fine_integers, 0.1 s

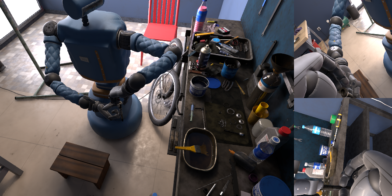R 502 311 85, -42 88 22, 77 47 -43, 0, tips 17 36 108, 24 52 109, 6 45 63, -14 43 56. L 501 308 142, 1 -1 -100, 10 99 -1, 24, tips 17 -27 124, 25 -67 125, 6 -67 125, -13 -40 67. Camera 1057 563 876, -63 -13 -76, -20 98 0
50226,31110,8488,-9779,-9693,-5696,0,1722,3598,10767,2438,5201,10866,560,4496,6336,-1358,4308,5641,50116,30751,14217,1615,31318,-98,2379,1711,-2667,12353,2535,-6724,12490,560,-6667,12487,-1308,-3999,6668

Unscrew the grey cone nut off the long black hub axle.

50197,31114,8467,-9777,-9688,-5681,0,2272,5109,10157,2341,3334,9070,560,4505,6338,-1349,4314,5643,50260,30762,14151,8499,30233,-2,2354,1630,-2725,12386,2519,-6720,12491,560,-6663,12490,-1318,-4000,6621
